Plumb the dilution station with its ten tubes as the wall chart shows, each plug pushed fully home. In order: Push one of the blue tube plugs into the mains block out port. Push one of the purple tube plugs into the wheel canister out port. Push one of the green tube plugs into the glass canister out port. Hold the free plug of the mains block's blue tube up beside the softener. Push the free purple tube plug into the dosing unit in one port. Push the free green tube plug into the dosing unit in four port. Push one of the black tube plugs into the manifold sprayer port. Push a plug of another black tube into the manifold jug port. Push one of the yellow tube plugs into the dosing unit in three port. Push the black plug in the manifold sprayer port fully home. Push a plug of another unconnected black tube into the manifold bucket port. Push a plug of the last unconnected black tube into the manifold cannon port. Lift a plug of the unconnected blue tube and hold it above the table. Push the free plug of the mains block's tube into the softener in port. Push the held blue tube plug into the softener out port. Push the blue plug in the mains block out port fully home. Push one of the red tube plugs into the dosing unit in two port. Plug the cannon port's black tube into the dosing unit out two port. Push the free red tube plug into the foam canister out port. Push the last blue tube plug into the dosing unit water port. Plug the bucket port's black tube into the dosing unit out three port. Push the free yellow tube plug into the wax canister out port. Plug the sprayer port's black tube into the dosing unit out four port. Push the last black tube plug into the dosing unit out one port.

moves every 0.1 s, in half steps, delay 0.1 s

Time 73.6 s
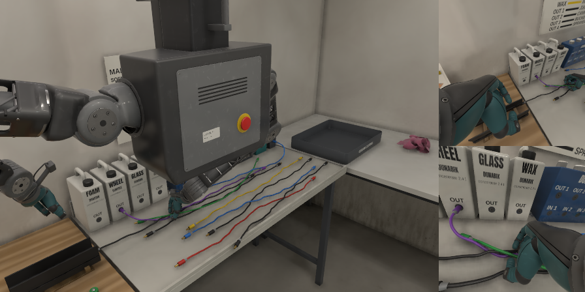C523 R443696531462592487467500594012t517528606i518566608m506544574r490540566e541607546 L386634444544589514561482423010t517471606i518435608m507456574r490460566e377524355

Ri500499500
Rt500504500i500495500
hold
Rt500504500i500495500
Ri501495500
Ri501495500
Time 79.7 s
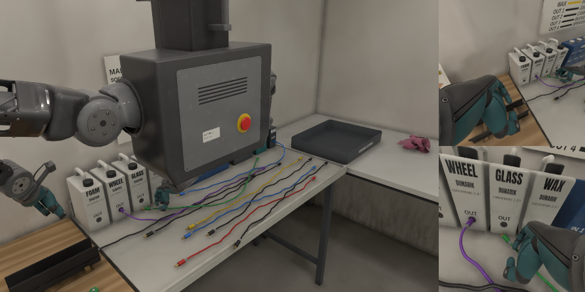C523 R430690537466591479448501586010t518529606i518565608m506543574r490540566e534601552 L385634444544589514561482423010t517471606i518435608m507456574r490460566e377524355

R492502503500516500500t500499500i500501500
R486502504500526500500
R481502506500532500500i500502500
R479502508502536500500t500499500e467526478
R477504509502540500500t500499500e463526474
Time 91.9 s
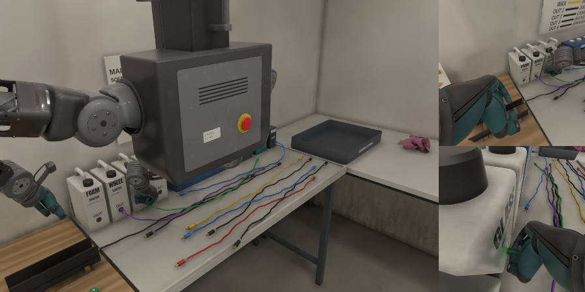C523 R411688543449585512573535559000t516538605i518561607m507545563r490543556e504621521 L386634444544589514561481423010t517471606i518435608m507456574r490460566e377524355

R541456485502498498500t501491501i499504500m500500508r500499507
R557450488504490496500t500490501i499504500m499500506r500499506e563510505
R566458501507484493500t500494501i499504501e573508508
R567474525511476493500m500500502
R563490545513470490500m500500501
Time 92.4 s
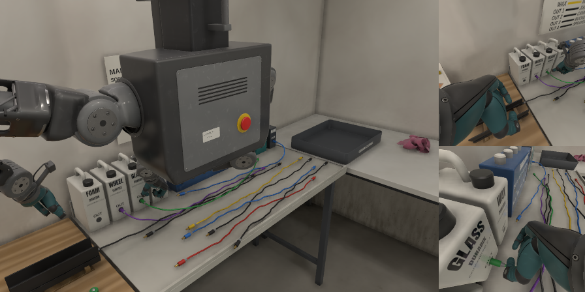C523 R424677542451586511569531566011t517529606i517565608m506544573r490540566e518623523 L385634444544589514561481423010t517471606i518435608m507456574r490460566e377524355

R561498558515468488500
R559500558515468488500e566470549
R559506558515468490500e566464549
R557512556513468490500e563462543
R554522552513470490500
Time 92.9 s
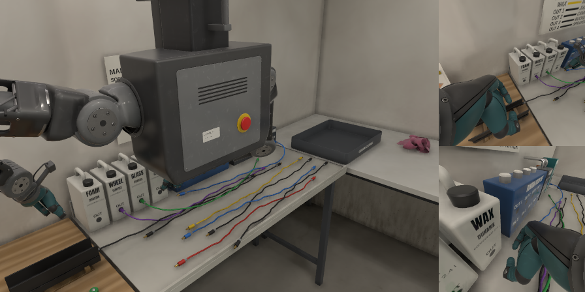C523 R440678557456589510548514586011t518529606i517565608m506544574r490540566e536616535 L385634444544589514561482423010t517471606i518435608m507456574r490460566e377524355

R550530547511472491500
R547540541511476491500
R542546537511478493500
R535542528508482495500
R524532519506488497500
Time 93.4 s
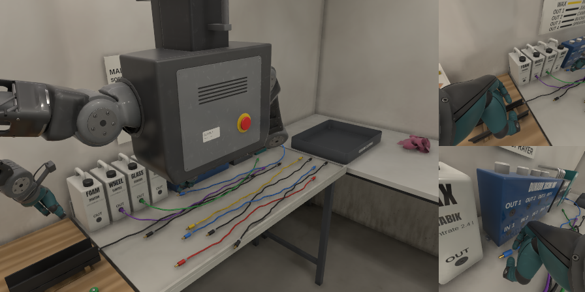C523 R451686567461592509529503596011t518529606i517565608m506544574r490540566e548609540 L386634444544589514561482423010t517471606i518435608m507456574r490460566e377524355

R511516511
R504506504
R500500500500500500500
R500500500
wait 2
R481504506t499495501i499505500e482504504
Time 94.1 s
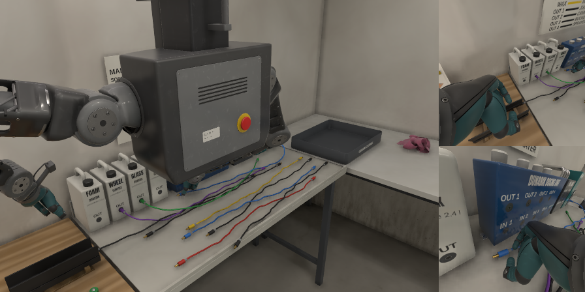C523 R455691570462592509524500597011t518529606i517565608m506544574r490540566e550609540 L385634444544589514561482423010t517471606i518435608m507456574r490460566e377524355

R463512512500500502500t499494500i499506500e466510502
R459522513500500504500t499493501i499507500
R473530507t500496500i500503500
R490530501500494500500
R500522500500486500500t500501499i500499500
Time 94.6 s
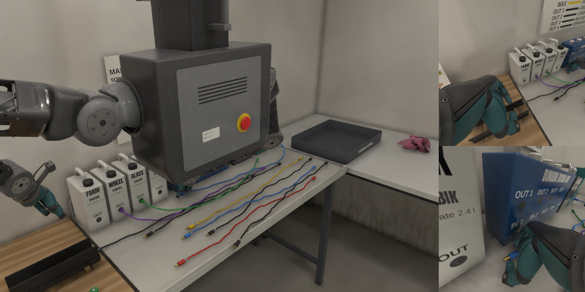C523 R448695572461591510524500597022t517522607i517572608m506544574r490540566e543611540 L385634444544589514561482423010t517471606i518435608m507456574r490460566e377524354

R508512501500478500500
R512506499500472500500
R511504495500468500500t500503499i500497499m501500500r500500499
R511502495500468500500t500507499i501493498m500500497r500500497
R510502497498468502500t501511497i502489496
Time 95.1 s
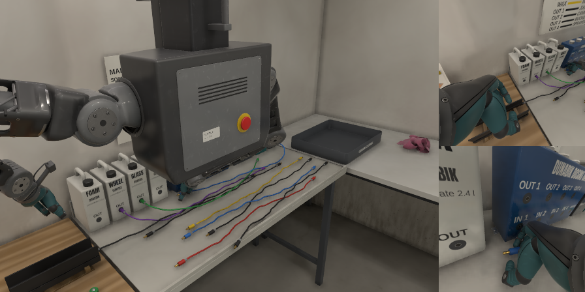C523 R449698572460591502503500600020t517523606i517571608m506544573r490540566e546609542 L386634444544589514561482423010t517471606i518435608m507456574r490460566e377524354

R510502499498468502500t501511497i502490496m500500497r500500497e519474522
R508500501500468500500t501509497i501492497m500500497r500500497
R506498503502468500500t499494502i499502503m500500504r500500504
R506500501500468500500t500498501i500498502m500500503r500500503
R506500501500468500500t501502500i501495500m500500499r500501499
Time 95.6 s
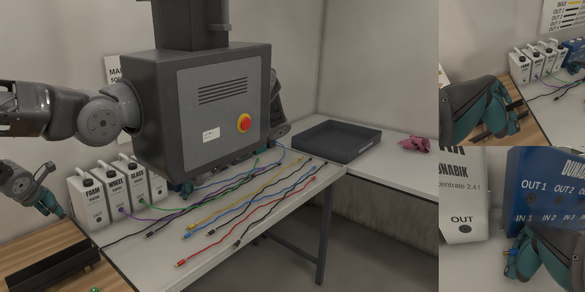C523 R451698571461591490474499597006t517532605i518562605m506544570r490540562e551603546 L385634444544589514561482423010t517471606i518435608m507456574r490460566e377524355

R506500503500468500500t501499501i500503501m500500503r500500502
R504502502500470500500t500498501i499505501m500500503r500500503
R502508502500478500500i499506501m500500502r500500505
R498512504498488500500i499505501m500501502
R496500500500500500500t499498501m500500503
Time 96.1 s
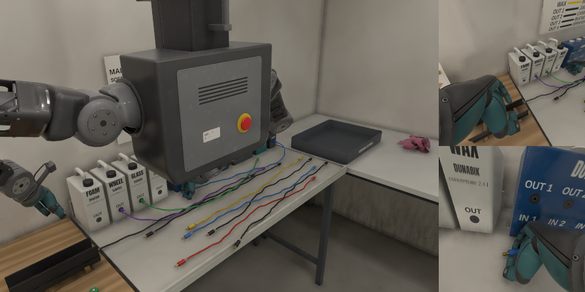C523 R453698571464592481450498587009t518529606i518564607m506543572r490540566e553598550 L386634444544589514561481423010t517471606i518435608m507456574r490460566e377524355

Rt498498501i499505501r499501502
hold
hold
Rr500501500
Rt499498501i500504500m499501502
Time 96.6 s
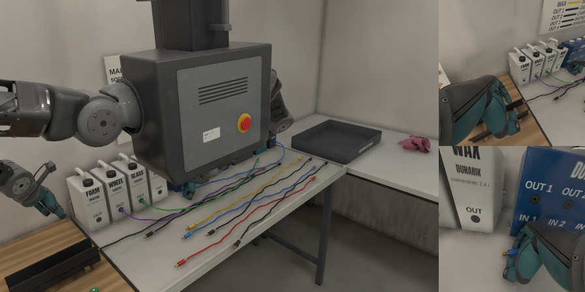C523 R453698570464592482451498587011t518528606i517566608m506543574r489540568e553598549 L386634444544589514561481423010t517471606i518435608m507456574r490460566e377524355

R498502504498496500500
R500500504498490500500
R500502504498486498500r501500500
R500502504500484498500t498498500i499504500
R498502504500482498500r500500499
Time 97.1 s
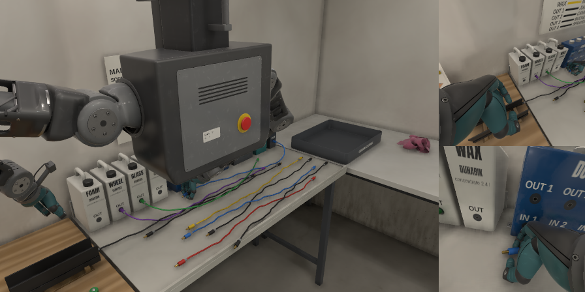C523 R454698570466591478445499583014t517527607i517568608m506544575r490541567e553597550 L386634444544589514561481423010t517471606i518435608m507456574r490460566e377524355

R498502504498482498500t499498500
R498500504498482498500t499498501m501500500
R498500504498482498500
R498500504498482498500t500502500i500498499m500500499
R498502504498480500500t501505498i501495498m500500497r500500497
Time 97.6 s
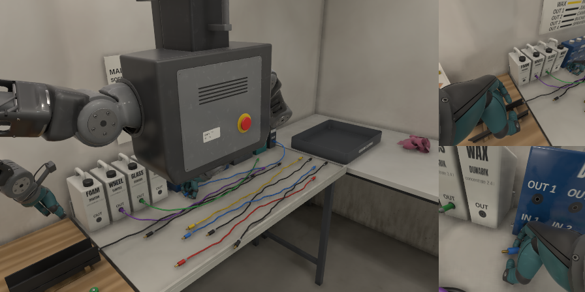C523 R456698570470592473433500574016t517526607i517569608m506544575r490541566e552593554 L386634444544589514561481423010t517471606i518435608m507456574r490460566e377524355

R498502504498480500500t501508497i502492497
R498500502498482500500t501508497i501493497m500500497r500500497
R500500502500482498500t500497501i500502501m500499500r500500499
R502500502500482498500i499504503m500500502r500500504
R502500502500484500500t500494503i499504503r500500505
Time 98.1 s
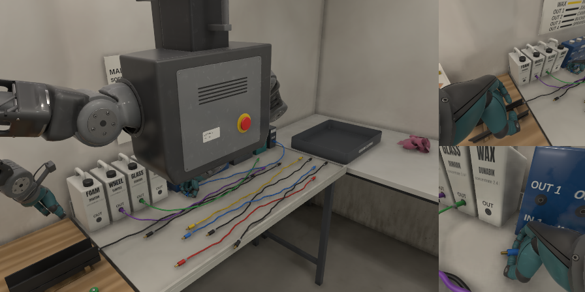C523 R456698571475592468421500562008t518531605i518564606m506543572r490540562e548590558 L386634444544589514561482423010t517471606i518435608m507456574r490460566e377524355

R502500502500484500500t500498501i499503501r500500505
R502506502500486500500m500500501r500500503
R500514502498490500500
R500514500t500502500
R500514500t499505500i500500501r500500499
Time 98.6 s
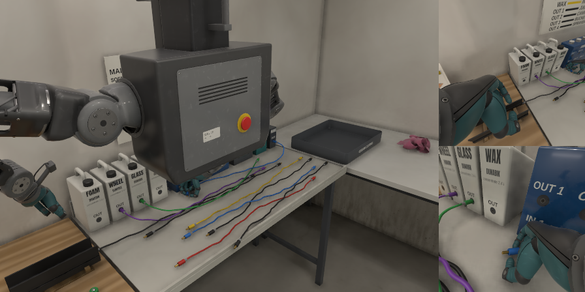C523 R457698571478591465415499552013t519527606i517566607m506544574r490540568e545588560 L386634445544589514561481423010t517471606i518435608m507456574r490460566e377524355

hold
hold
R502514498i500501500
Rr500501500
Rt499498500i500499500
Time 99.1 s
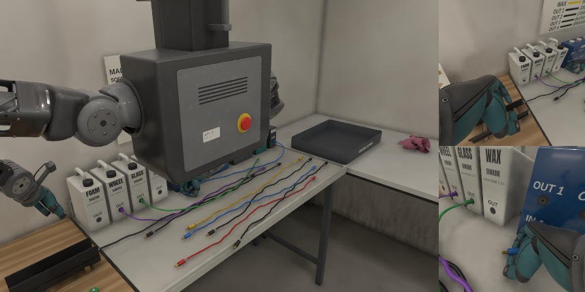C523 R457698571478591466415498552008t519532606i518565607m506544574r490539566e545588559 L386634445544589514561482423010t517471606i518435608m507456574r490460566e377524355

Rt499506497i501491496m500500499r500501498
Rt501514493i503484492m500500497r500500497
Rt502519491i504481490m500500497r500500497
R504510496t502517492i503483491m500500497r500500497
R505496493498500498500i503484492m500500497r500500497
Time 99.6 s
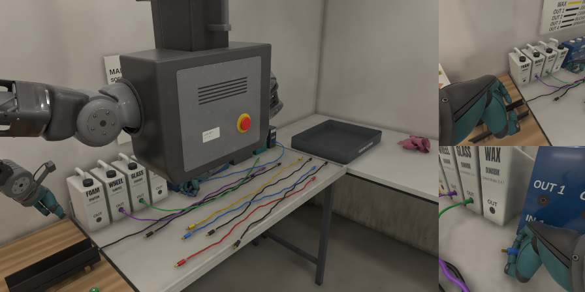C523 R456699572478591466415499552001t518536604i518560605m506543570r490540563e545588560 L385634445544589514561482423010t517471606i518435608m507456574r490460566e377524354

R505478493t501516492i503484492m500500497
R506456499496502500500t502516491i504483491m500500497r500501497
R511438505494506505500t501512493i503486493m500500497
R525426505489510509500t500508496i502490496m500500497r500501497
R541418503481516514500t499505497i502492497m500500497r500501497
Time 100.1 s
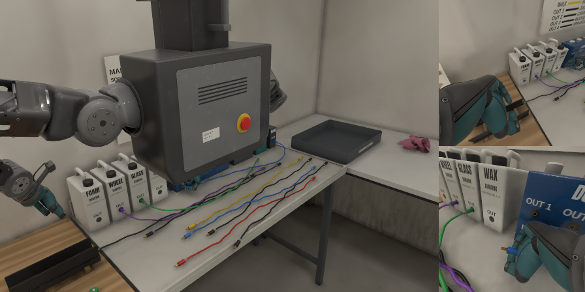C523 R458688571476590464416499554000t520537605i518560607m506544565r490541559e549581562 L385634445544589514561482423010t517471606i518435608m507456574r490460566e377524355

R549412507478520519500t499508496i502490496m500501498
R551412506476520519500t500510494i502488494r500501499
R551412506476520519500t500513492i502487492m500501499r500502499
R549410509476520519500t501515491i503485491
R551410510478516519500t501517490i503483489
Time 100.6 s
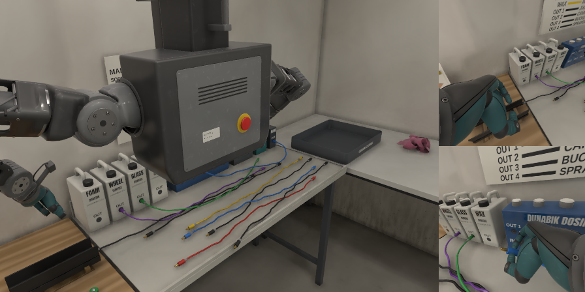C523 R470664573455576454427499569001t519536605i519560607m506545562r490543556e569568557 L385634444544589514561482423010t517471606i518435608m507456574r490460566e377524355

R550410513480514518500t501518490
R548410513482510516500
R546410515484506516500t501519490i504481489
R546410519484504516500
R545410521485500514500
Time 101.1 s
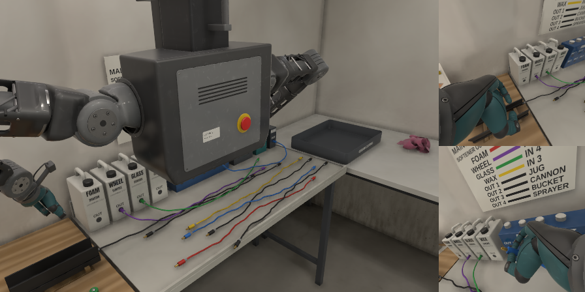C523 R483640576440560448435500576000t519537605i518560607m506545562r490543555e582552550 L386634444544589514561482423010t517471606i518435608m507456574r490460566e377524355

R543410523487498511500
R543408523489496511500
R543408523489496513500t501516491i504483490
R543408525489496513500t501514492i503485491
R541412524489496511500t501516490i504483489
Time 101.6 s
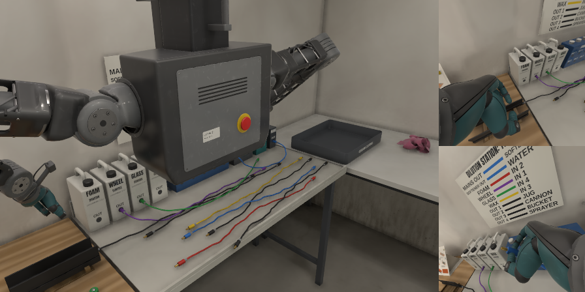C523 R494615581435547441433500574000t519537605i518560608m506545562r490543555e588537543 L386634444544589514561482423010t517471606i518435608m507456574r490460566e377524355

R539418524489494511500t501518489i504481488
R530434519491496509500
R520454514495498507500t501517490i504482489
R511474505496498504500t501515491i504484490
Rt500510494i502488493m500501499
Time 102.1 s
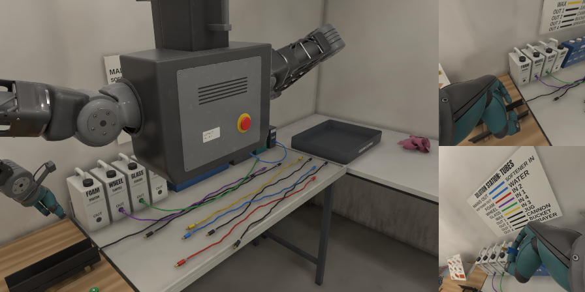C523 R502597586433538436431500572000t519537605i518560608m506545562r490543555e590530538 L386634444544589514561482423010t517471606i518435608m507456574r490460566e377524355

Rt500507496i502491495
hold
Rm500500501
hold
hold
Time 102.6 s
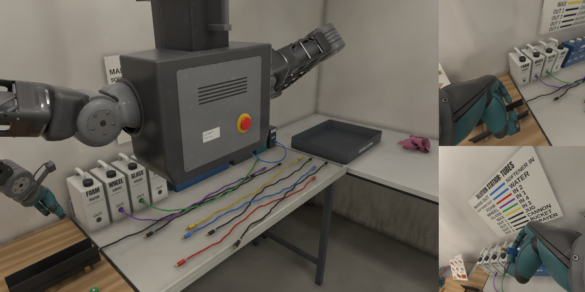C523 R503596586434537435430500572002t520536605i518559608m506546562r490543555e590529538 L386634444544589514561482423010t517471606i518435608m507456574r490460566e377524355

hold
hold
hold
B500497500
B500492500
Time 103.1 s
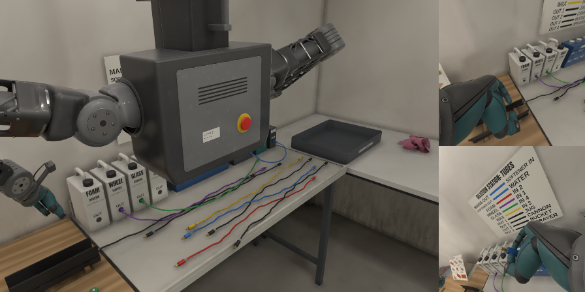C523 R503596586433537435430500572002t520536605i518559608m506546562r490543555e590529538 L386634444544589514561482423010t517471606i518435608m507456574r490460566e377524355

B500486500
B500481500
B500475500
B500470500
B500465500
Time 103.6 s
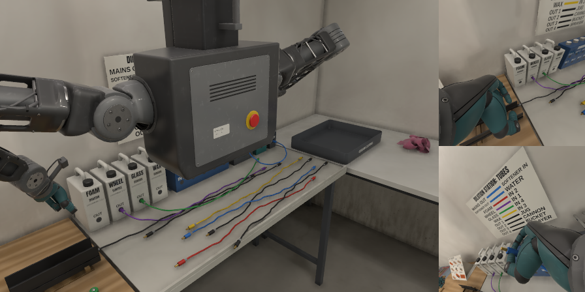C523 R509596592433537435430500572002t520536605i518559608m506546562r490543555e596529543 L392634451544589514561482423010t517471606i518435608m507456574r490460566e383524360

B500460500
B500455499
B501450499
B501446500
B500442500
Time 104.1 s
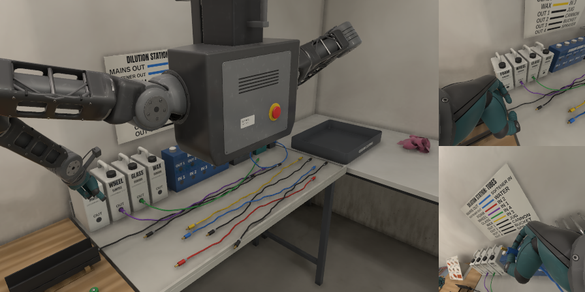C523 R526596609433537435430500572002t520536605i519559608m506546562r490543555e612529559 L409634468544589514561482423010t517471606i518435608m507456574r490460566e398524376

R502500500 B500439500
B500436500
B500433500
B501430500
B501428499
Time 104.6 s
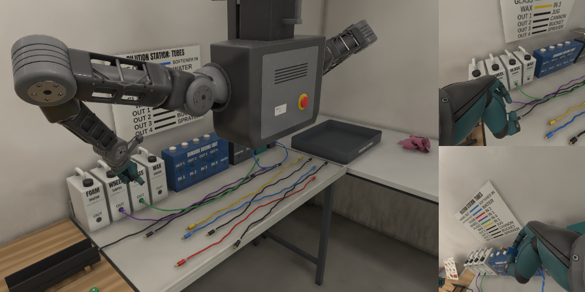C523 R551596632433537435430500572002t520536605i519559608m506546562r490543555e635529582 L433634491544589514561481423010t517471606i518435608m507456574r490460566e422524399

B500426499
B500425500
B500424500
B501424500
B501424500
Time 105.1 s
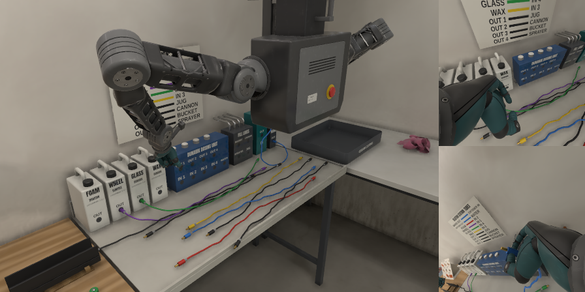C523 R579596660433537435430500572002t520536605i519559608m506546562r490543555e664529609 L462634519544589514561482423010t517471606i518435608m507456574r490460566e450524426

B500425500
B500425499
B501426499
B501428500
B500431500
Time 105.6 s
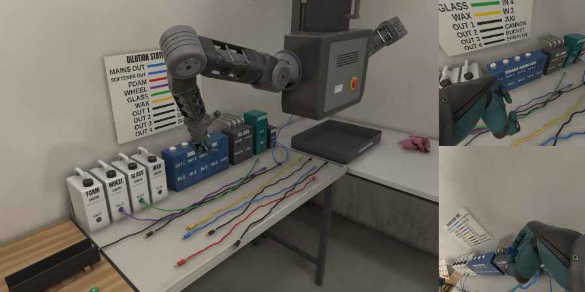C523 R608596688433537436431500572002t520536605i519559608m506546562r490543555e692529637 L490634547544589514561482423010t517471606i518435608m507456574r490460566e479524454

B500433500
B501436500
B501439500
B500442500
B500446500
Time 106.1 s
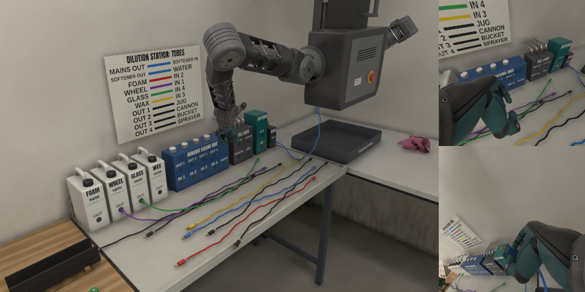C523 R633596712433537436431500572002t520536605i519559608m506546562r490543555e717529661 L515634571544589514561482423010t517471606i518435608m507456574r490460566e504524479

B501451500
B501455499
B500460499
B500465500
B500470500
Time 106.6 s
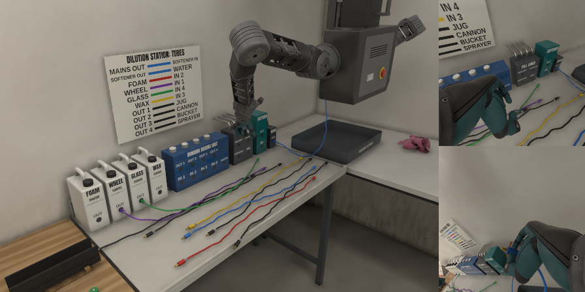C523 R649596727433537436431500572002t520536605i519559608m506546562r490543555e736529679 L531634587544589514561482423010t517471606i518435608m507456574r490460566e522524497

B500476500
B500481500
B500487500
B500492500
hold
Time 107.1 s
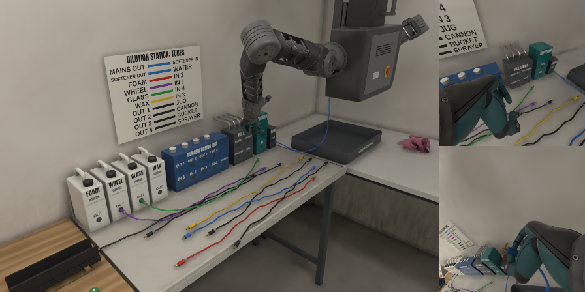C523 R658596736433537436431500572002t520536605i519559608m506546562r490543555e745529687 L540634595544589514561482423010t517471606i518435608m507456574r490460566e531524505

hold
Rt501508497
hold
hold
hold
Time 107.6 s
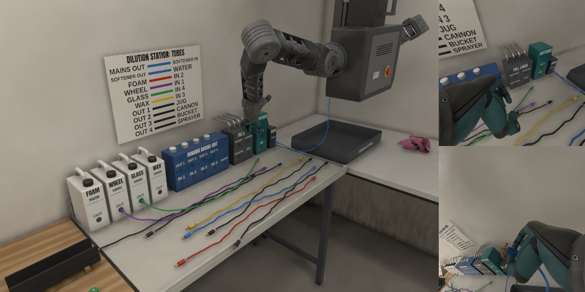C523 R658596736433537436431500572002t520536606i519559608m506546562r490543555e745529688 L540634595544589514561482423010t517471606i518435608m507456574r490460566e531524506

hold
hold
hold
hold
hold
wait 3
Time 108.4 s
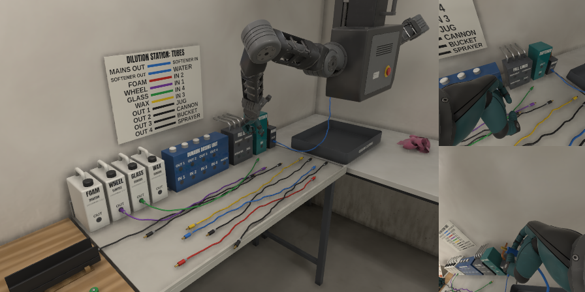C523 R658596736433537436431500572002t521536606i519559607m506546562r490543555e745529688 L540634595544589514561482423010t517471606i518435608m507456574r490460566e531524506

hold
hold
hold
hold
hold
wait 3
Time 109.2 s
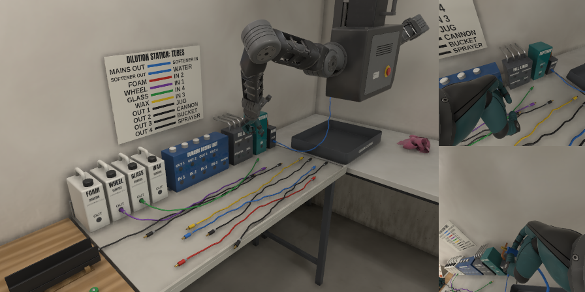C523 R658596736433537436431500572002t521536606i519559607m506546562r490543555e745529688 L540634595544589514561482423010t517471606i518435608m507456574r490460566e531524506

hold
hold
hold
hold
hold
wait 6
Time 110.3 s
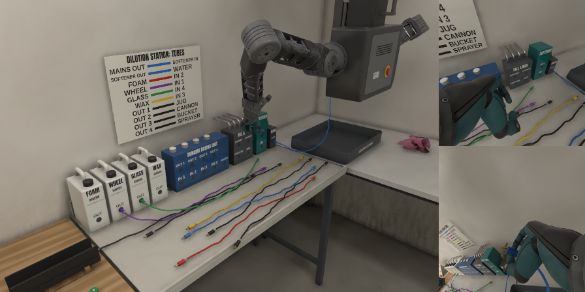C523 R658596736433537436431500572002t521536606i519559607m506546562r490543555e745529688 L540634595544589514561482423010t517471606i518435608m507456574r490460566e531524506

hold
hold
R496520498504502496500
R492542497509504489500
R487568493516506482500
R483588492519508476500
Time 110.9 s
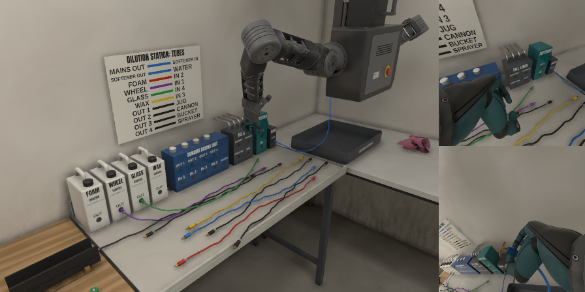C523 R658601736434541438432501573002t521536606i519559607m506546562r490543555e745530688 L540634595544589514561482423010t517471606i518435608m507456574r490460566e531524506

R479602488523508473500t499510495i502490494
R479604488523510471500t499512494i502488493
R477604489523510471500t499514493i502486492
R474602485523510471500t500516491i503485490
R469594477521512475500t501517490i503483488
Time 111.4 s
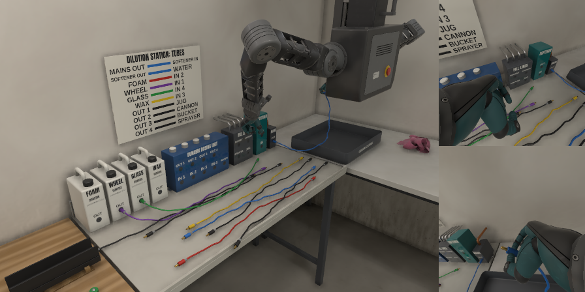C523 R652627734442567453438502579002t520536606i520559607m506546562r490543555e743536693 L540634595544589514561482423010t517471606i518435608m507456574r490460566e531524506

R467580474518514478500t502519489i499481487
R473552479512510485500t503519489
R482526486505506491500i504482488
R491512491504504496500t502517490i504483489
R493510491504504496500t501512494i503487493m500500499
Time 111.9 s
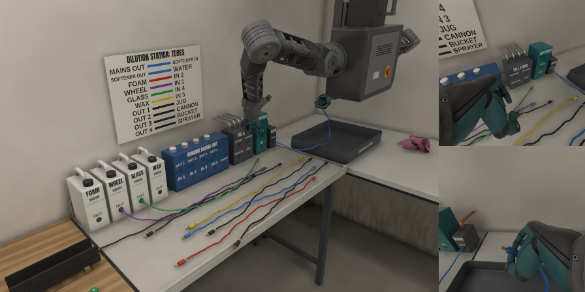C523 R646645730450580467446501584001t520537605i519559607m506546562r490543555e742547695 L540634595544589514561482423010t517471606i518435608m507456574r490460566e531524506

R489510491t500508496i502491495r500500499
R489512489502504498500t499507497i501491496
R489512489502504498500i500491495r499500500
R489510489502504496500t500508496m500500501r500500501
R489512491502504496500
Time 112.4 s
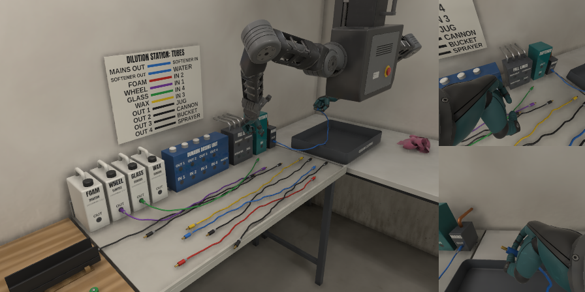C523 R643649727452583470449501586002t520536606i518559607m506546561r490543554e744553693 L540634595544589514561481423010t517471606i518435608m507456574r490460566e531524506

R489512491502504498500
R484514486502504498500
R477516476504508496500
R471516471504510496500
R468516469504510496500
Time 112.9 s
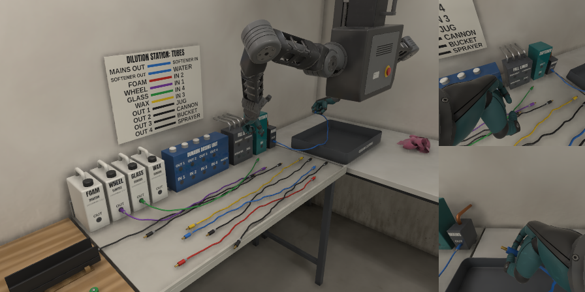C523 R639653723454585474453501588002t520536606i518559607m506546562r490543555e741555696 L540634595544589514561482423010t517471606i518435608m507456574r490460566e531524506

R464516466502510496500
R448520447501516494500e424506559
R430526429503522494500e401530565
R420530418503524494500t500510496i502490495e390554559
R420528416501526494500e386576541
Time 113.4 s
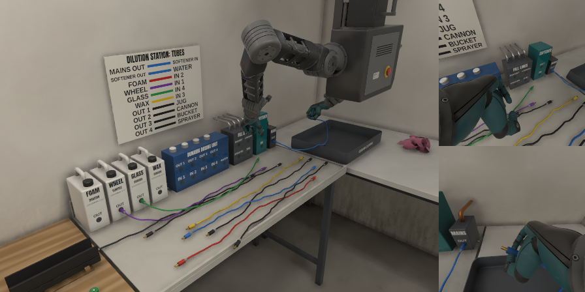C523 R627658712455588482465501594002t520536606i518559607m506546562r490543555e724556710 L540634596544589514561481423010t517471606i518435608m507456574r490460566e531524506

R423528420503526494500t500512494i502488493e388592523
R423528420503524494500t500514492i502486491e384594509
R423528420501524492500t501516491i503485491
R423526424501526492500t501514492i503486491
R428526432501528494500t500509495i500490494m500500499r500500499e380578469
